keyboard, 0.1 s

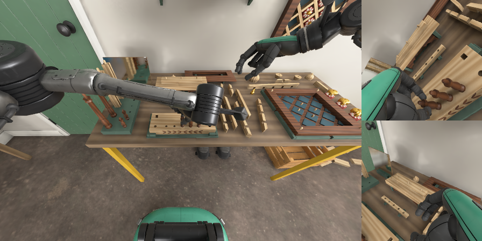R 210 212 374, -54 82 -20, -34 0 94, 28, tips 15 25 124, 24 68 126, 6 68 125, -10 41 66, -22 39 60. L 7 339 280, -27 96 7, 2 8 -100, 5, tips 16 -34 124, 16 -61 125, 7 -45 63, -10 -43 56, -22 -42 51. Base. Head 0 38. Camera 422, 0 78 63, 100 0 0

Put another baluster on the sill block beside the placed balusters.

L> z2 thumb 0 2 0
